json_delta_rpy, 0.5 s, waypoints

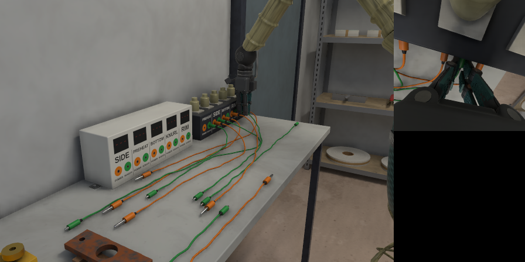R 621 -598 57, 0 -1 -100, -28 -96 1, 11. Camera 423 799 433, 27 -91 -32, -96 -28 -1

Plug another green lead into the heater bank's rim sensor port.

{"arm": {"position": {"x": 13.7, "y": -4.2, "z": -0.5}, "rotation": {"roll": -0.3, "pitch": -0.8, "yaw": 0.0}, "grip": 0.00}}
